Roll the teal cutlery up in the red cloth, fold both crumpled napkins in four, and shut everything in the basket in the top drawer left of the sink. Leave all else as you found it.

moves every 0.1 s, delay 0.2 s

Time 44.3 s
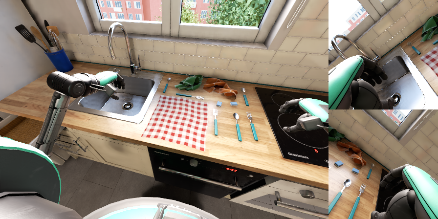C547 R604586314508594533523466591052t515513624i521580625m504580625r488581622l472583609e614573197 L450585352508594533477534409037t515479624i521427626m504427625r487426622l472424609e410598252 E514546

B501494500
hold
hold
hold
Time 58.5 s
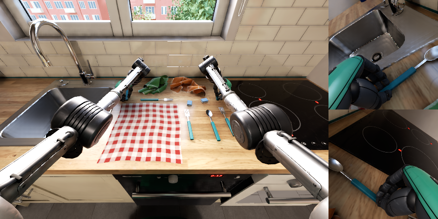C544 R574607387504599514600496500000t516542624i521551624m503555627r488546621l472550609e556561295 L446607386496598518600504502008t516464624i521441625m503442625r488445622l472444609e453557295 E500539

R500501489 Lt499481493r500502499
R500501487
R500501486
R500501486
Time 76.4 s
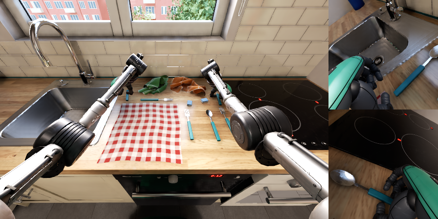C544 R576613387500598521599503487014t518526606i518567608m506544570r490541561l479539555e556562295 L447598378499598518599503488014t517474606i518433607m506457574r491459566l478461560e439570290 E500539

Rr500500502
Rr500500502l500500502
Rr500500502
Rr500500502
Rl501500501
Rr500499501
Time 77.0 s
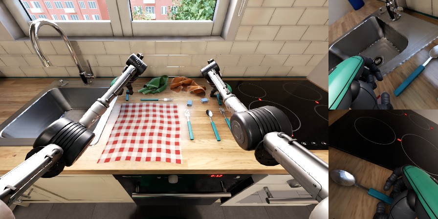C544 R576613387500598521599503487013t517527607i517567608m506544574r490541565l478539559e556562294 L447598378499598518599503488014t517474606i518433607m506457574r491459566l478461560e439570290 E500539

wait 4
R500501499
R500503499
R500504499
R500504500
R500505499501500500500
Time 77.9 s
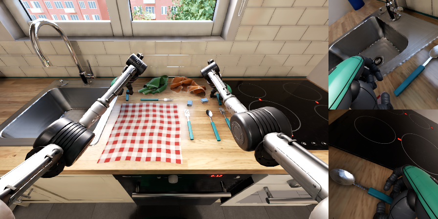C544 R576614387500598521599503487013t517527607i517567608m506544574r490540566l479539560e556562294 L447598378499598518599503488014t517474606i518433607m506457574r491459566l478461560e439570290 E500539

R500500500500500500500
hold
hold
hold
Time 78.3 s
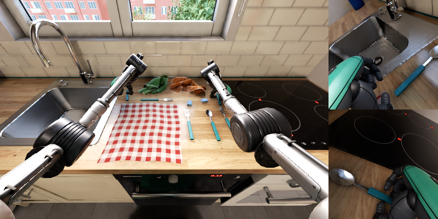C544 R576614387500598522599503487013t518527606i517567607m506544574r490540566l479539560e556563294 L447598378499598518599503488014t517474606i518433607m506457574r491459566l478461560e439570290 E500539

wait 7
R500501500i499501501
hold
hold
Rt500503500i500497501
Rt500505500i500495501
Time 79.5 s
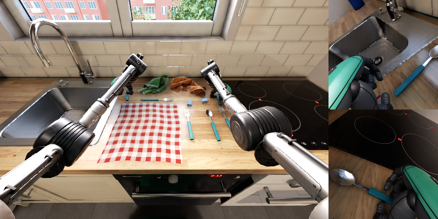C544 R576614387500598521599503487013t517527607i517567608m506544574r490540566l479539560e556562295 L447598378499598518599503488014t517474606i518433607m506457574r491459566l478461560e439570290 E500539

Ri501495500
R499501500500500501500t500503500i501495500
Ri501495500
Rt500502500i500495500
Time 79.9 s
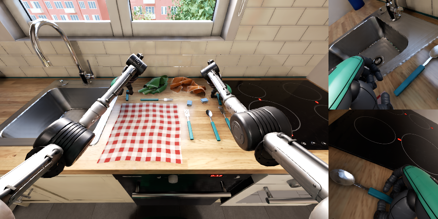C544 R576614387500598521599503487007t517531607i518563608m506544574r490540566l479539560e556562295 L447598378499598518599503488014t517474606i518433607m506457574r491459566l478461560e439570290 E500539

Rt500502500i500495500
Rt500499499i500499499
Rt501502498i501498498m500500498r500501498l500500498
Rt501503498i501497498m500500497r500500497
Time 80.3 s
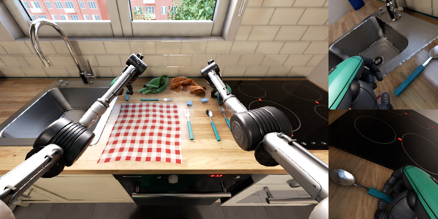C544 R576614387500598522599503487003t517532607i518558608m506544574r490540566l479539560e556562295 L447598378499598518599503488014t517474606i518433607m506457574r491459566l478461560e439570290 E500539

Rm500500497r500500497l501500497
Rt499504499i500496499m500500497r500500497
Rt499502499i500497499m500500497r500500497l501501498
R500501500t499501500m500500497r500500497l500500498
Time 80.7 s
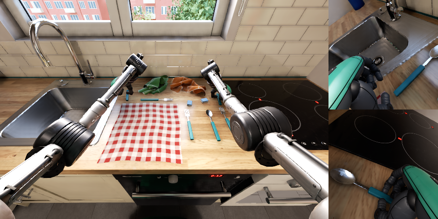C544 R576614387500598521599503487003t518533606i519559607m506544571r490540563l479539557e556562294 L447598378499598518599503488014t517474606i518433607m506457574r491459566l478461560e439570290 E500539

Rm500500497r500501498l500501498
Rt500501499
Rt500502499i501496499r500501499l500501499
Rm500500499r500501498l500501499
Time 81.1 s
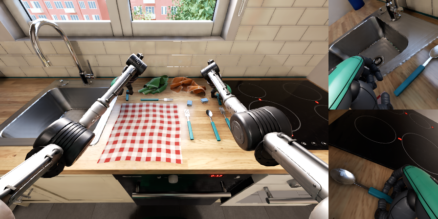C544 R576614387500598522599503487003t518533606i518558607m506544567r490540560l479540554e556562295 L447598378499598518599503488014t517474606i518433607m506457574r491459566l478461560e439570290 E500539

Rt500503498i501495498m500501498l500501498
Rr500501498
Rm500501498r500501498l500500498
Rm500500498
hold
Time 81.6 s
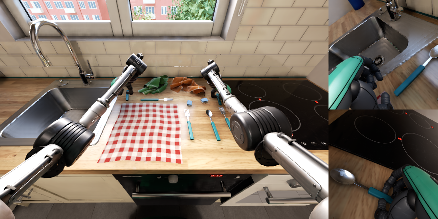C544 R576614387500598522599503487003t518533606i519558608m506545565r490542558l478542552e556562295 L447598378499598518599503488014t517474606i518433607m506457574r491459566l478461560e439570290 E500539

hold
R500499500
R500497499
R501494499t500502499r499501499
R501492499t499501500i500497499m500500501r499500500l500500501
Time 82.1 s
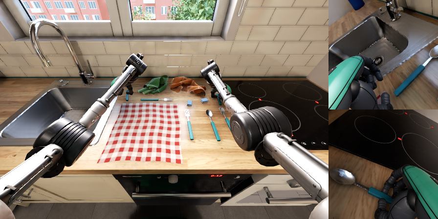C544 R576614387500598521599503487003t518533606i519558608m506545563r490542557l478541551e556562294 L447598378499598518599503488014t517474606i518433607m506457574r491459566l478461560e439570290 E500539

R500490499m500500503r500500502l501500502
R500490499m500499504r500499503l501499503
R500490499t500501499
R500491499
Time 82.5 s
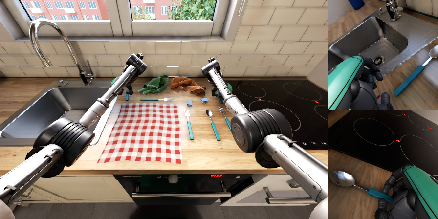C544 R576612387499598521599503487003t517533607i518559608m506545564r490542557l478541552e557563294 L447598378499598518599503488014t517474606i518433607m506457574r491459566l478461560e439570290 E500539

R500491499
R500491499
R500493499
R500495499
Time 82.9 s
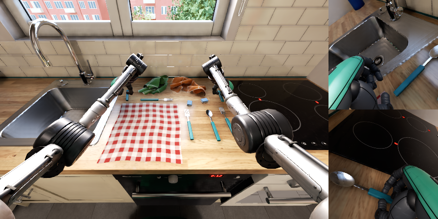C544 R576607386500598522599503487003t517533606i518559608m506544567r490542559l479540554e557564294 L447598378499598518599503488014t517474606i518433607m506457574r491459566l478461560e439570290 E500539

hold
hold
hold
R497498497501498500500i501496498r500500501
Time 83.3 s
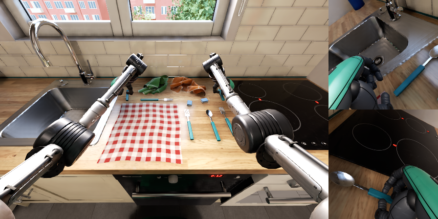C544 R576606386500598521599503487003t517533606i518559608m506544567r490542559l479540554e557564294 L447598378499598518599503488014t517474606i518433607m506457574r491459566l478461560e439570290 E500539

R494497492501495500500t500502499r500500499
R489495485500491500500t500503499i501495497m500501499l500500499
R486493479500488500500i501494497
R483491475500486500500t500504498m500501498r500501498l500501498
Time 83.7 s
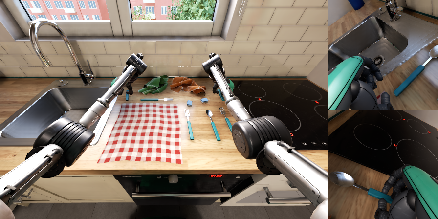C544 R575605384498597522600503492003t517533606i519558608m506544567r490542559l479540554e558568292 L447598378499598518599503488014t517474606i518433607m506457574r491459566l478461560e439570290 E500539

R481491473499484500500t500505498i501493497m500500498
R479491472499483500500t500506497i501493496m500500498r500501498
R480491473499483500500t501507497i502492495m500500498l500501499
R478493475500483500500i502491495
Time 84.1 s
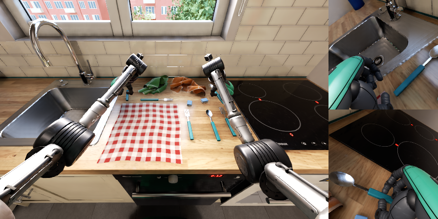C544 R567601374494598521599503512003t517533607i518558608m506545565r490543557l478541552e562581283 L447598378499598518599503488014t517474606i518433607m506457574r491459566l478461560e439570290 E500539

R476494477500483500500
R473497480499483500500
R472499482499484500500
R471500484500484500500e507508489
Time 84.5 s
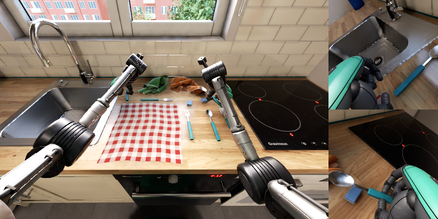C544 R558598364489597520594503535003t517533607i519558608m506545563r490543556l478542551e564590275 L447598378499598518599503488014t517474606i518433607m506457574r491459566l478461560e439570290 E500539

R470501484500483500500t501505498i501494496e514504492
R470501484499483500500t500506498i501493496e512503493
R470501483499483500500t500507497i501492495e505505492
R470500483500484500500i501491495
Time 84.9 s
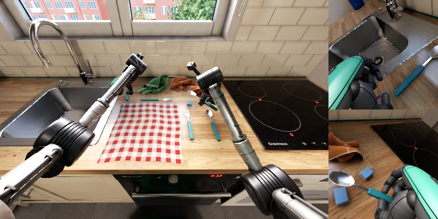C544 R546599357486598517583503556003t518533607i519558608m506545563r490543556l478542551e567593271 L447598378499598518599503488014t517474606i518433607m506457574r491459566l478461560e439570290 E500539

R470500483500484500500t500505498i501493497r500500499
R470500484500483501500t500503499i501495498
R470501484499483501500i501495497m500500501r500500501l501499501
R470500484499483500500
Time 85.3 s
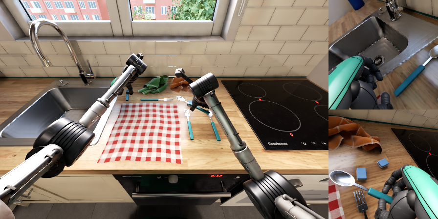C544 R534599350483598513568502573003t517533607i518558608m506545563r490543556l478542551e568596267 L447598378499598518599503488014t517474606i518433607m506457574r491459566l478461560e439570290 E500539

R470500484500484500500m500500502
R470501484500484500500
R470501484500483500500
R470500484500483500500e500501498
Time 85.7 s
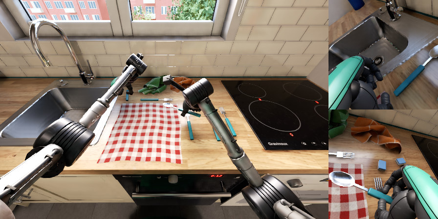C544 R521599343480598508549503587003t517533607i518558608m506545564r490543557l479541552e567597265 L447598378499598518599503488014t517474606i518433607m506457574r491459566l478461560e439570290 E500539

R470500484500483501500e505497502
R470501484500484501500e508495506
R469502485500485500500t500504498e503497505
R467505486500486500500t500505498i501494496m500500499
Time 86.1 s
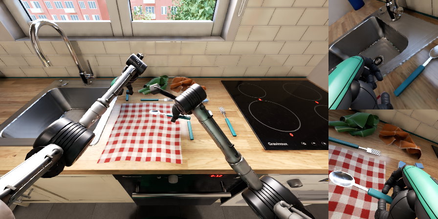C544 R509600337478598503527503596003t517533607i518558608m506545565r490543557l479541552e567598264 L447598378499598518599503488014t517474606i518433607m506457574r491459566l478461560e439570290 E500539

R466508488499487500500t500504498r500500499l500500499
R466512490499489501500t500503499i501495497e496497506
R468514492500491501500r499500500l500500501e499495508
R476516495500493500500m500500501r500500501l500500501e500497505
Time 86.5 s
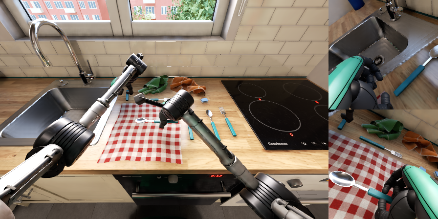C544 R495602331479598498508504600003t517533607i518558608m506545564r490543557l478541552e566597266 L447598378499598518599503488014t517474606i518433607m506457574r491459566l478461560e439570290 E500539

R484514497500495500500t500504498i501494497m500500501e500498502
R492511498t500505497i501493496m500500499r500500499l500500499e503498501
R497507499t500503498i501495497m500500499
Rt500503499l501500500
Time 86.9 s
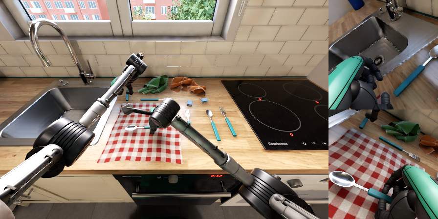C544 R486608329479598496499503600003t517533607i518558608m506545565r490543558l478541552e565596268 L447598378499598518599503488014t517474606i518433607m506457574r491459566l478461560e439570290 E500539

R500501500m500500501r500500501
hold
hold
hold
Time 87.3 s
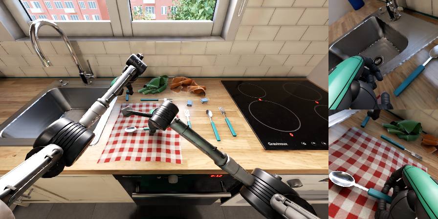C544 R486610329479598496499503600003t517533607i518558608m506545564r490542557l479541552e566596268 L447598378499598518599503488014t517474606i518433607m506457574r491459566l478461560e439570290 E500539

hold
R501501500
R500503500
R500504500
R500504500
R500505500
R500505500
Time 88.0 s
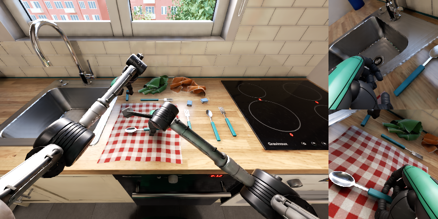C544 R486611329479598496499504600003t517533607i518558608m506545565r490542558l479541552e566596268 L447598378499598518599503488014t517474606i518433607m506457574r491459566l478461560e439570290 E500539

R500505500
R501505500
R500505500
R500504500t501504498i501496498
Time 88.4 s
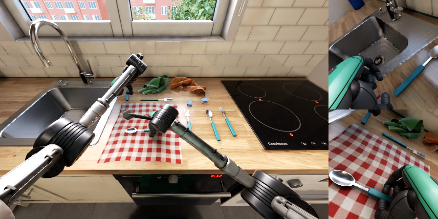C544 R486613329479598496499504600003t517533607i518558608m506545565r490542558l479541552e566596267 L447598378499598518599503488014t517474606i518433607m506457574r491459566l478461560e439570290 E500539

R500499500t501505498i501495498
Rr500500499
Rt500505498m500500499
hold
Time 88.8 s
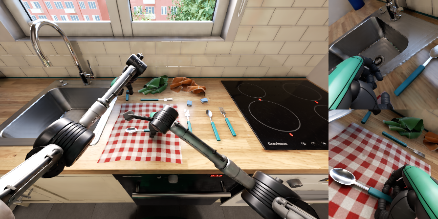C544 R486613329479598497499503600003t518533607i519558608m506545565r490542558l479541552e566597267 L447598378499598518599503488014t517474606i518433607m506457574r491459566l478461560e439570290 E500539

hold
hold
Rt500504498i500496498m500500501
R500499500t500499501i500501499m500499504r500498502l501499502
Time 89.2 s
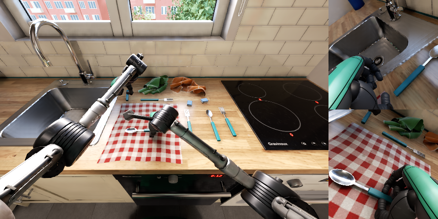C544 R486613329479598496499503600003t518533607i519558608m506545564r490542557l479541552e566596267 L447598378499598518599503488014t517474606i518433607m506457574r491459566l478461560e439570290 E500539

Rt500495499i499507499m500500506r500498507l501498506
Rt500494500i499509499m500500506r500499505l500499504
Rt500494501i499508500m500500503r500500503
R500499500t500497500m500499505r500500502l500500502
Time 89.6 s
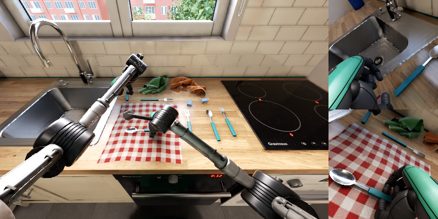C544 R486613329479598496499504600005t517531607i518560608m506544567r490541560l479540554e566596267 L447598378499598518599503488014t517474606i518433607m506457574r491459566l478461560e439570290 E500539

Ri500501500
Rr500500502
Rr500500502l500500502
Rl500500501
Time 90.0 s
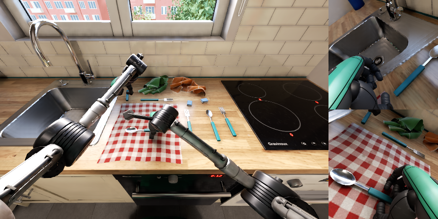C544 R486613329479598496499503600014t518526607i517568608m506543574r490540564l479539558e566596267 L447598378499598518599503488014t517474606i518433607m506457574r491459566l478461560e439570290 E500539

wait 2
R500496499
R500493499
R501487500
R503484501501498500500
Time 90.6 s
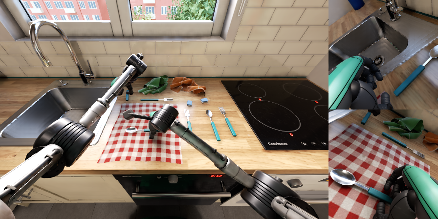C544 R486612329479598496499503600014t518526606i517568607m506543574r490540566l479539560e566596267 L447598378499598518599503488014t517474606i518433607m506457574r491459566l478461560e439570290 E500539

R508484501501495500500
R515488501501491499500
R522491502501487498500
R526494503501484498500
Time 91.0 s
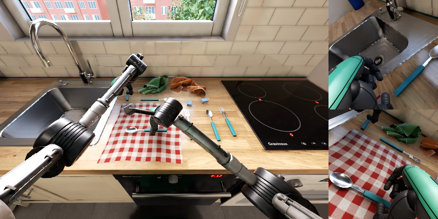C544 R488606329479598496494502600014t518526606i517568607m506543574r490540566l479539560e567595268 L447598378499598518599503488014t517474606i518433607m506457574r491459566l478461560e439570290 E500539

R528496504501483498500
R528497504501482498500
R528496503502482498500
R528496503502482498500
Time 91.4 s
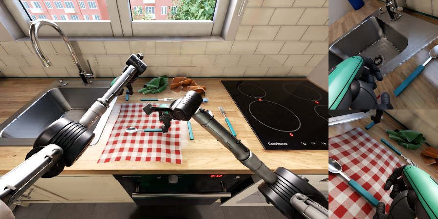C544 R499604331483598494473501596014t518526606i517568607m506543574r490540566l479539560e577593268 L447598378499598518599503488014t517474606i518433607m506457574r491459566l478461560e439570290 E500539

R528496503502483498500
R529497504501483497500
R528497504501483497500
R528496503501482498500
